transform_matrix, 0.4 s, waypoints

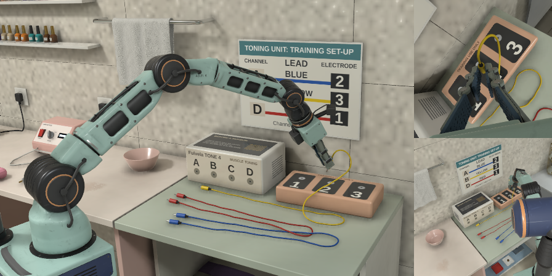R 805 -165 150, 56 -4 -83, -35 -92 -19, 11. Camera -418 -1038 728, 62 72 -31, 74 -67 -6
matrix: 0.752 -0.350 0.558 0.805 -0.398 -0.917 -0.039 -0.165 0.525 -0.193 -0.829 0.150; gripper: 0.011

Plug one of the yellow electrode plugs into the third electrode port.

matrix: 0.687 -0.262 0.677 0.866 -0.195 -0.965 -0.176 -0.227 0.700 -0.011 -0.714 0.125; gripper: 0.000
